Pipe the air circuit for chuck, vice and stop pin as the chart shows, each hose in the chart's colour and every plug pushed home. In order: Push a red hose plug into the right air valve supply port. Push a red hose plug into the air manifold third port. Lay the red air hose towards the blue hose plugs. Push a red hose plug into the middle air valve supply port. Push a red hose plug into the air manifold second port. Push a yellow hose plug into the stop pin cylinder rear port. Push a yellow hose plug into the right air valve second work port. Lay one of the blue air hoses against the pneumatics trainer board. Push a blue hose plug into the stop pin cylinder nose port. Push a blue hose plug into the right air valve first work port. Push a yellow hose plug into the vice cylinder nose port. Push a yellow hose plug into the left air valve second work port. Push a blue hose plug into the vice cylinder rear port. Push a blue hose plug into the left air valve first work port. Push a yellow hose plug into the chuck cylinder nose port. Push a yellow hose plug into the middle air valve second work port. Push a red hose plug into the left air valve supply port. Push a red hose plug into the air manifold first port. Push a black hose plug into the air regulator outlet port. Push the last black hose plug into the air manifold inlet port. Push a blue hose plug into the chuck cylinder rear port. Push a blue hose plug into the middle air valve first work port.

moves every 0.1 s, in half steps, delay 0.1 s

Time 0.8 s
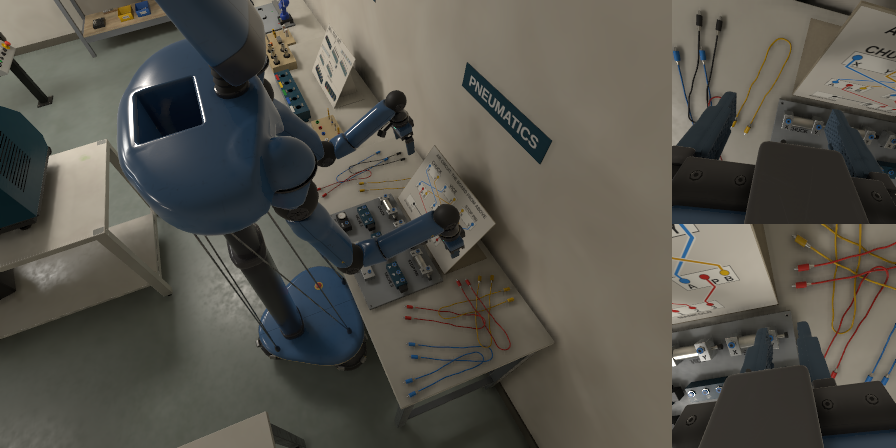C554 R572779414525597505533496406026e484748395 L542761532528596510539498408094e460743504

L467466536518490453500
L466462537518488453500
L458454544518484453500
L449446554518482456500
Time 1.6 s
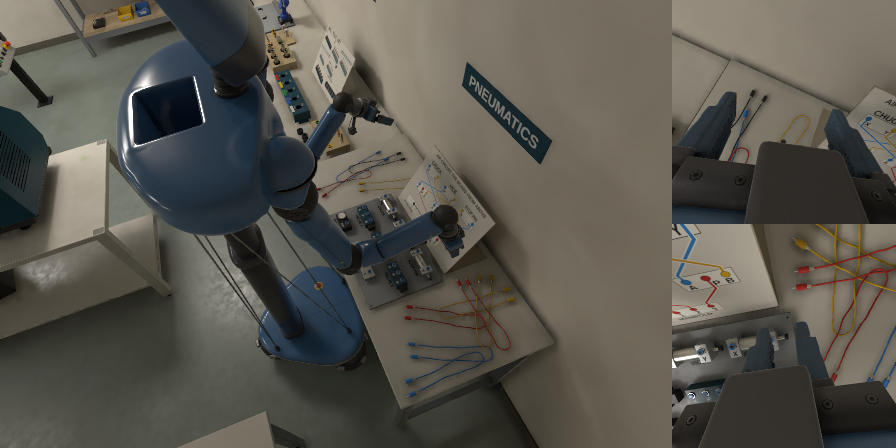C554 R572779414525597506533497406026e484748395 L520738555563564544559496419094e431751496

L445446555505488506500
L459462538503494503500
L476480521
L491492508
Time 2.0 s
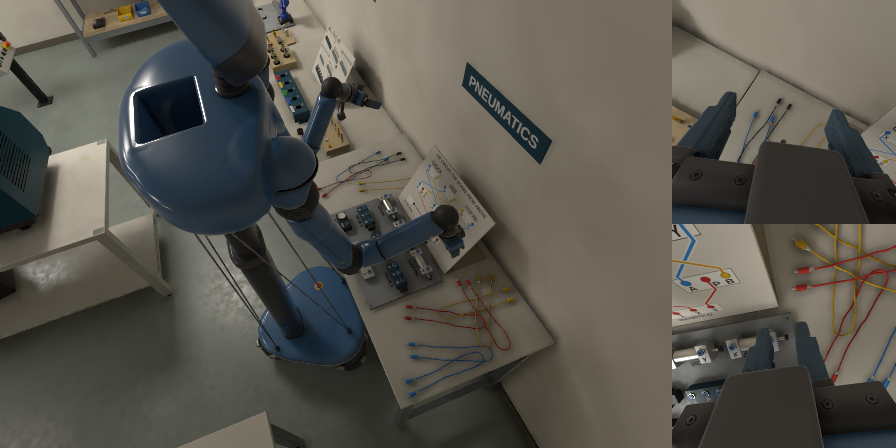C554 R573779414525597505533497406026e484748395 L511729564559564549564500423094e435751501

hold
hold
hold
hold
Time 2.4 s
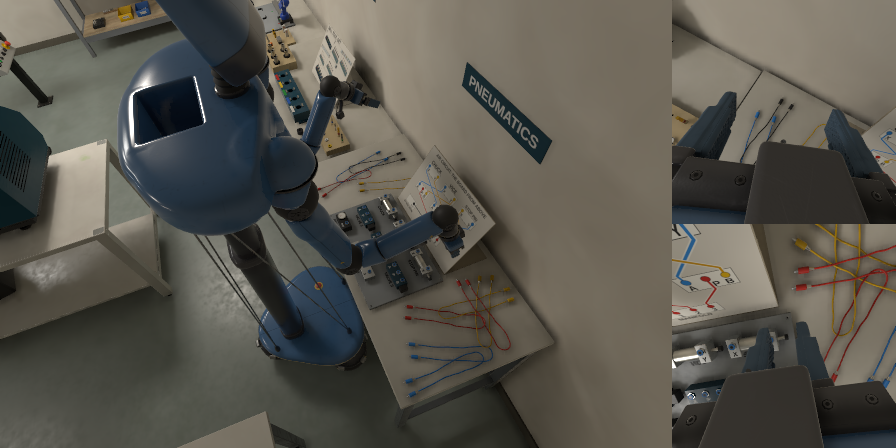C554 R573779414525597505533497406026e484748395 L511729564559564549564500423094e435751501

hold
B497495504
B493487511
B489478518
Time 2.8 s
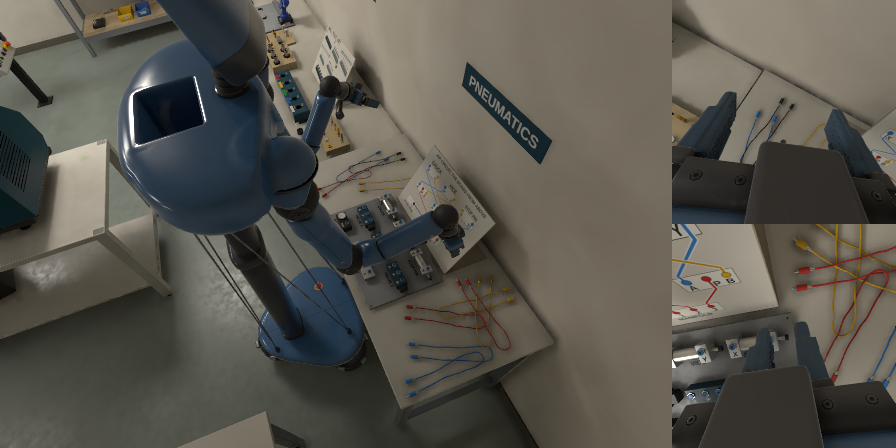C554 R572779414525597505535496406026e484748393 L508729564558564549565500424094e433751499

B486471524
B483465528
B481461532
B480458534
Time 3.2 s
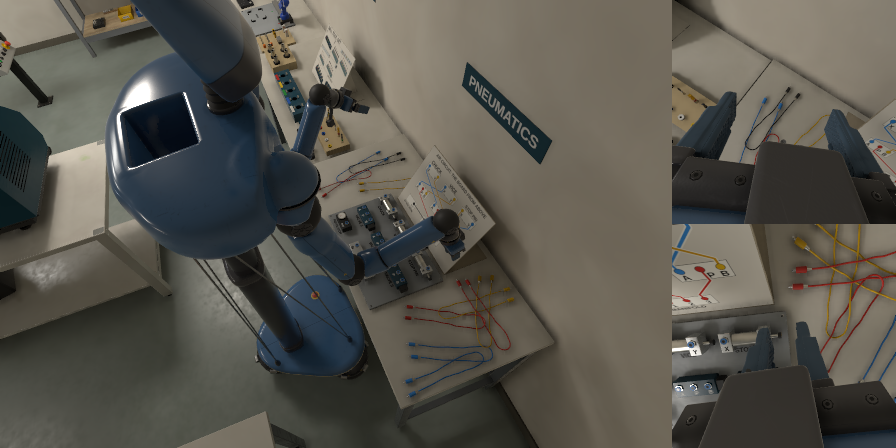C554 R572779409525597508543497410026e486748382 L495728553554564555571500430094e426751483

B480458535
B481460534
B483463531
B484467527
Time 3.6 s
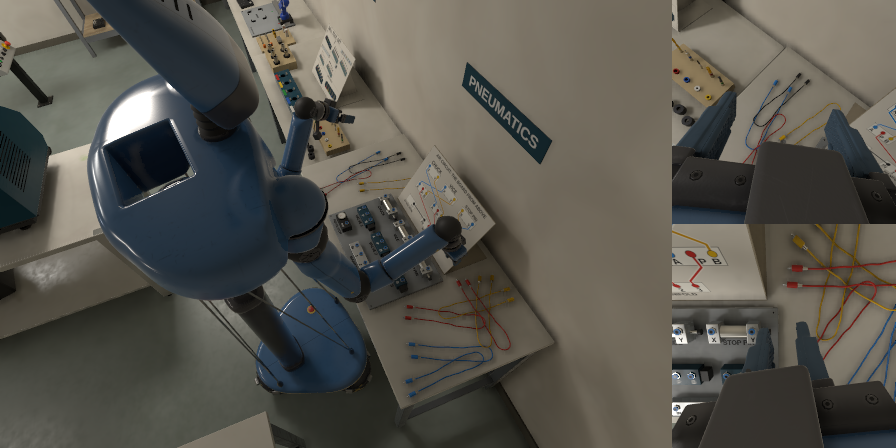C554 R572779405524597511552497415026e489748369 L481728540548564560578500437094e419751463

B487474522
B491481516
B495489509
hold
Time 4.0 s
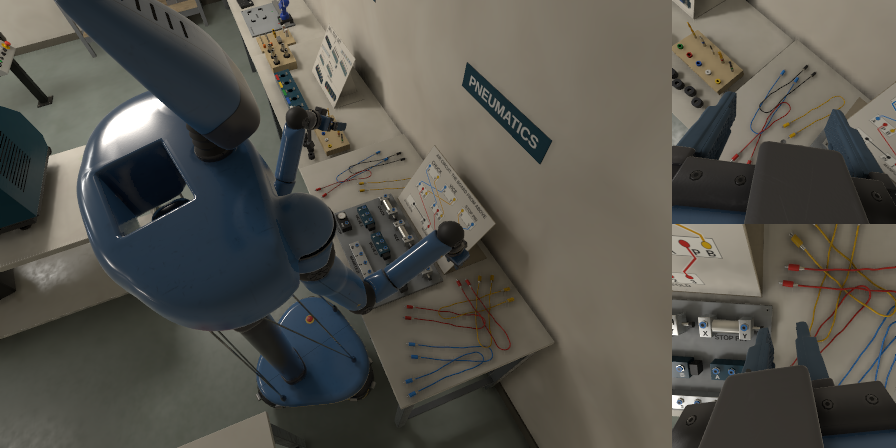C554 R572779402523597512556497417026e491748362 L474728532545564562581500442094e417751453

hold
hold
hold
hold
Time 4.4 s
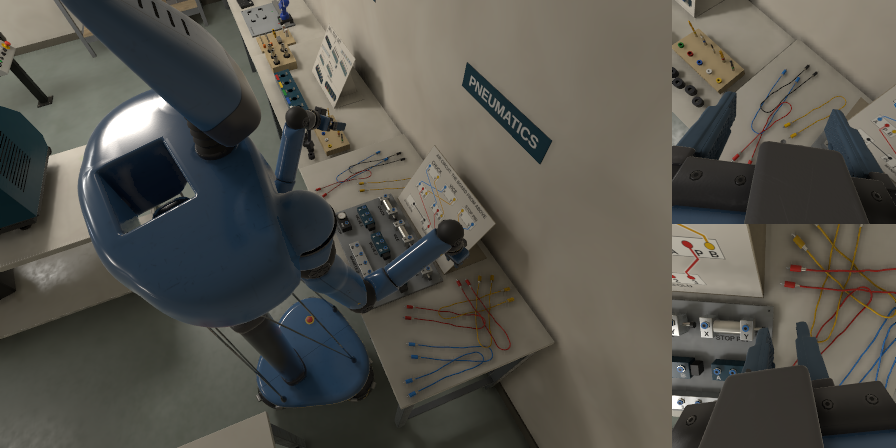C554 R572779404523597511556496417026e491748362 L474729534545564562581500442094e417751453

hold
R508500493505510506500
R516500494512520514500
R517500496516528518500
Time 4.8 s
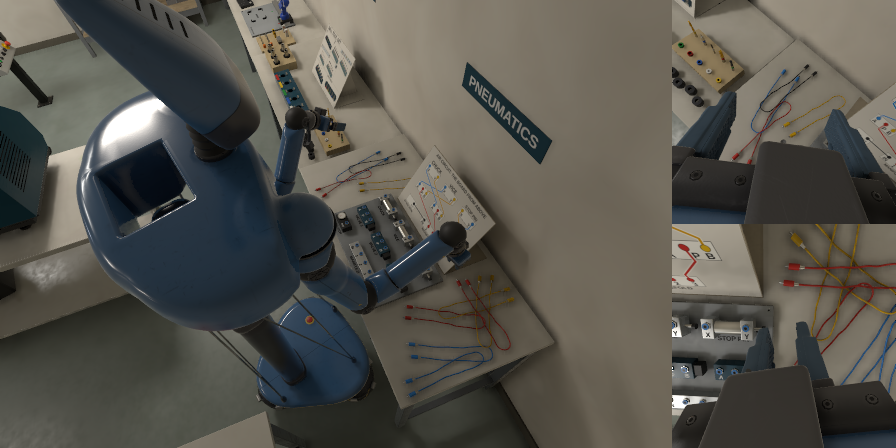C554 R574779402519597514550503413026e494748362 L474728533545564562581500442094e417751453

R513502497518536524500
R512502495518538527500
R512500495519538528500
R510500497519540528500
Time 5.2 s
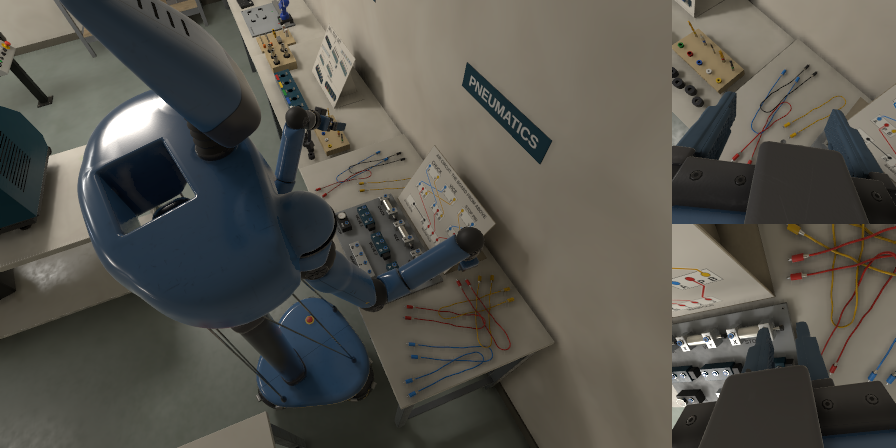C554 R577779402505597524521523405026e501745362 L474729533545564562581500442094e417751453

R509502498518538527500
R509502498516538528500
R510502497515538529500
R509500498515538529500
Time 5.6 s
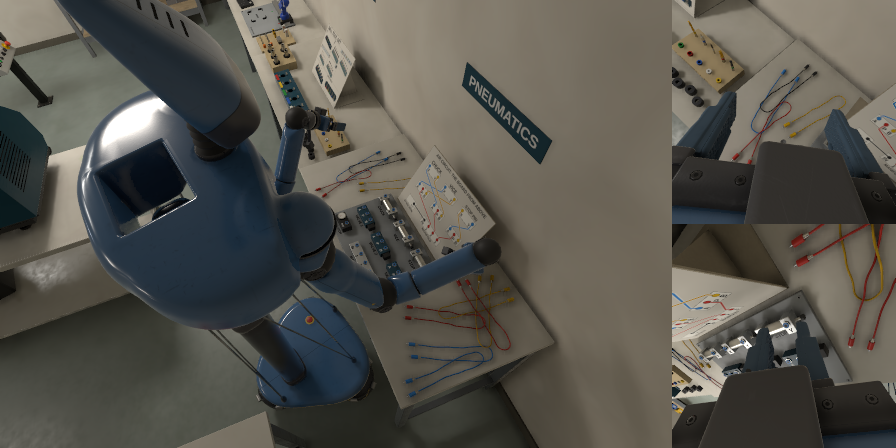C554 R579780401493593537485535408026e508743361 L474729533545564562581500442094e417751453

R509500498515538529500
R510502497515538529500
R510502497515538532500
R510500497513536534500
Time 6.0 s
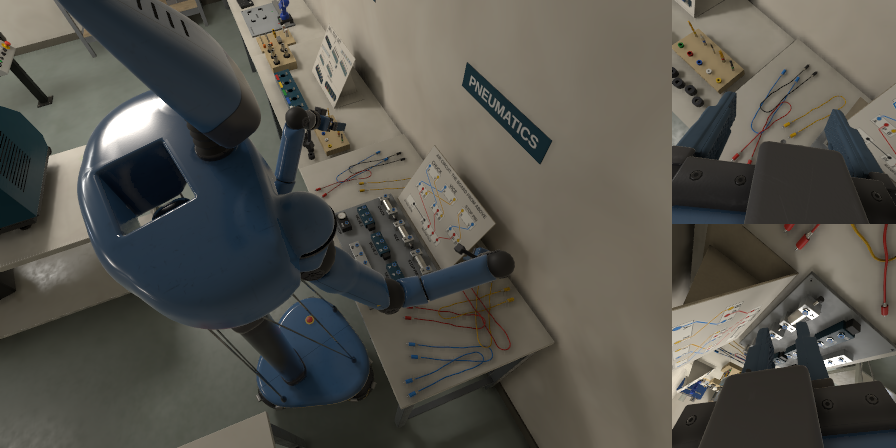C554 R581781401484585550450537421026e512740358 L474729533545564562581500442094e417751453

R509502498513536534500
R510502499513536534500
R509502498513534534500
R510500497513534534500
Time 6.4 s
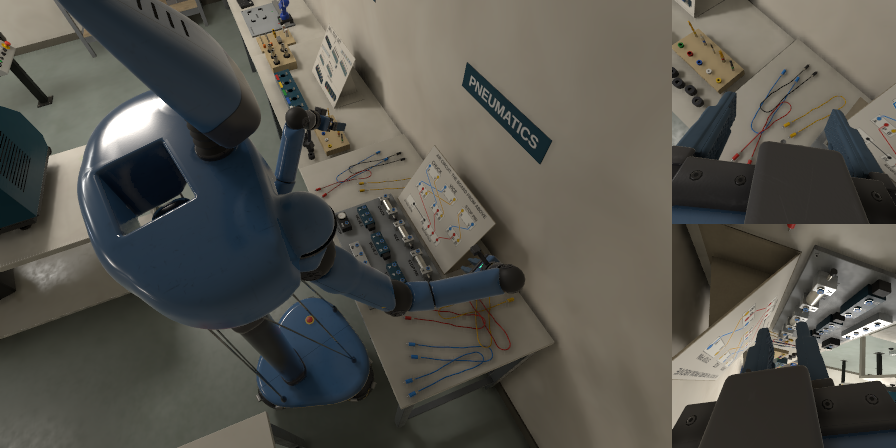C554 R583781400478574563423526442026e517738355 L474729533545564562581500442094e417751453

R510500497512534535500
R510502497513534536500
R513502497513530534500
R513500494509522526500
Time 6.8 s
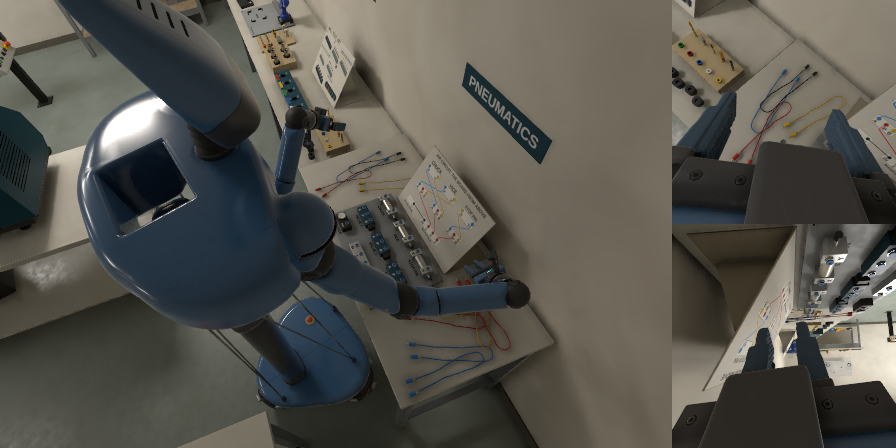C554 R586781400477561576406507466026e520736353 L474729533545564562581500442094e417751453

R513500494506514516500
R507500496502508506500
R502500499
R500498500500500500500
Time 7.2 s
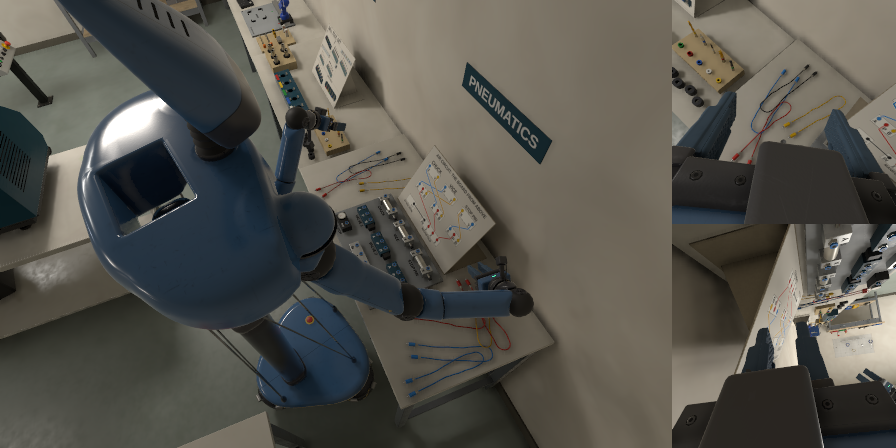C554 R588782399478558579404500473026e522734351 L474729533545564562581500442094e417751453

hold
R499500498
L500500500
R500506500e500506500 L500506500e500506500
R500518500e500518500 L500518500e500518500
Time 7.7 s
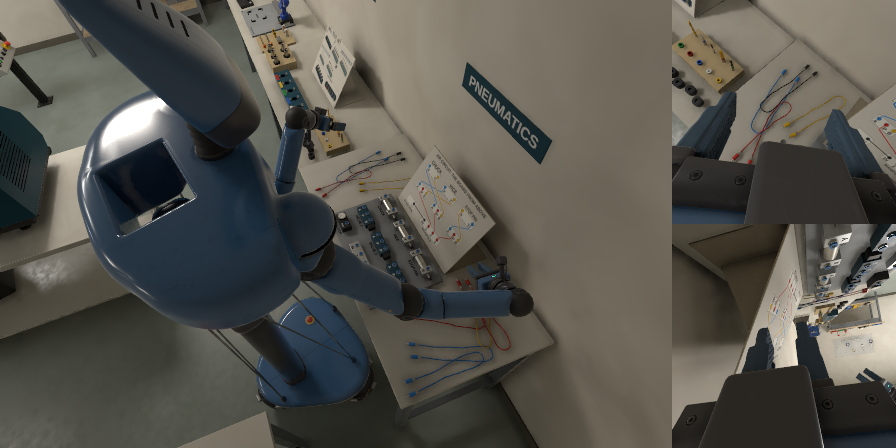C554 R588782399477557579404500472026e522735351 L474729533545564562581500442094e417751453

R500530500e500532500 L500530500e501532502
R500540500e500540500 L500540500e500540500
R500548500e503540500 L500548500e496542495
R500550500e503538500 L500550500e493542492
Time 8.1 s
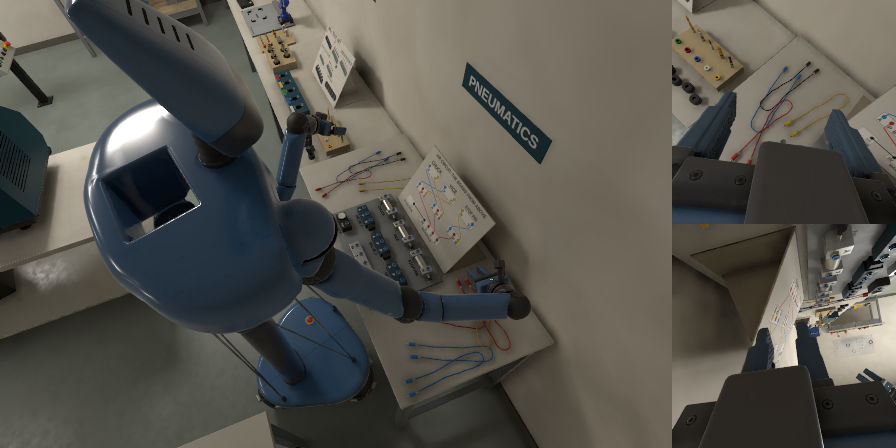C554 R588790399477557579404500472026e523743351 L474737533545564562581500442094e416759453

R500544500e503538500 L500544500e496540495
R500536500e500540500 L499536498e500540500
R500536500e500540500 L499536498e501540502
R500538500e500540500 L500538500e500540500
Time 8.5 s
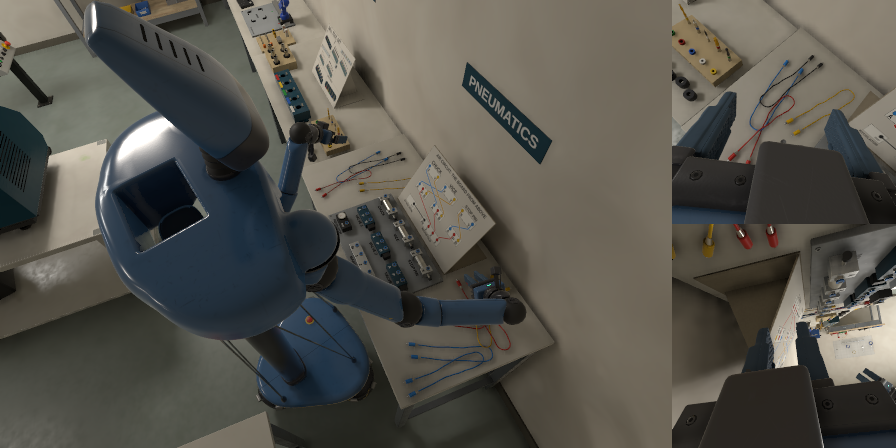C554 R588799399477557579404500472026e523751351 L474746533545564562581500442094e416768452

R500540500e500540500 L500540500e500540500
R500540500e500540500 L500540500e500540500
R499538498e500540500 L500538500e500540500
R499538498e500540500 L500538500e500538500
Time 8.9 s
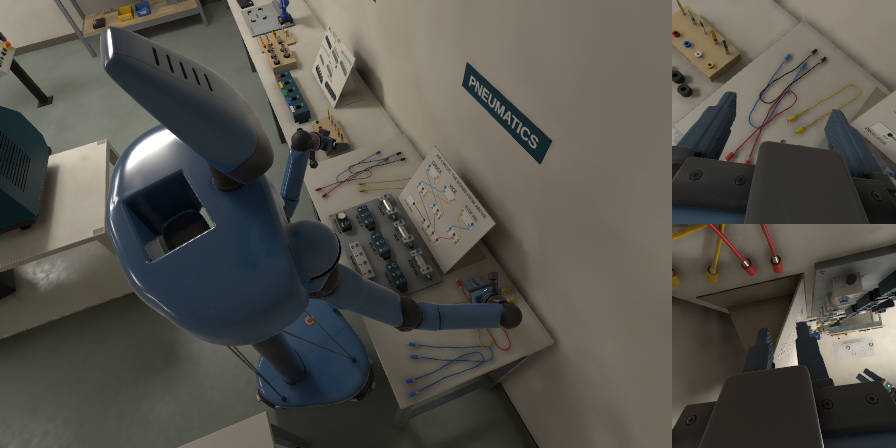C554 R588809399477557579404500472026e523760351 L474756533545564562581500442094e416777452

R500538500e500538500 L497538500e500540500
R500538500e500540500 L497538500e500540500
R500538500e500540500 L500538500e500540500
R500534500e498540501 L500534500e504538505
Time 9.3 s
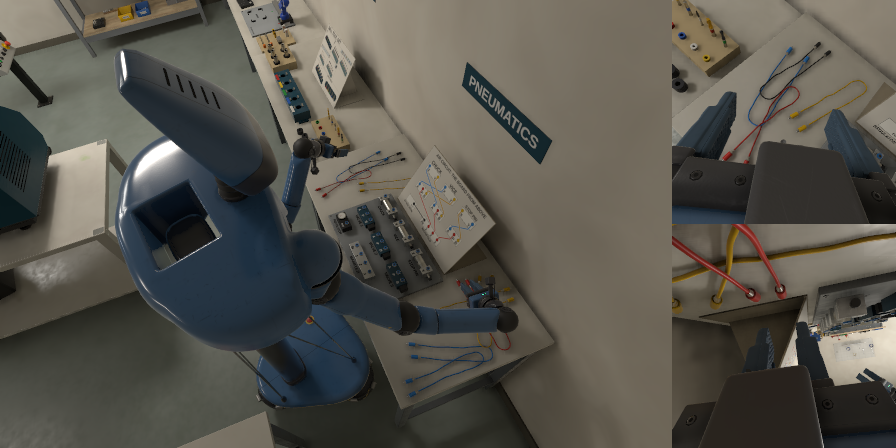C554 R588817399477557579404500472026e523769351 L474764533545564562581500442094e416786452

R500522500e497540500 L500524500e508536509
R500510500 L500510500
hold
hold
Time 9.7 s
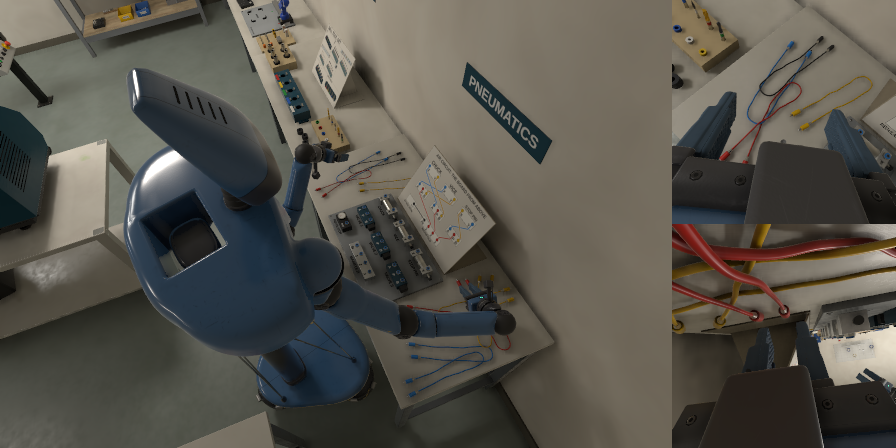C554 R588821399477557579404500472026e522774351 L474768533545564562581500442094e417790454

hold
hold
R494508505500500500493
R489516512
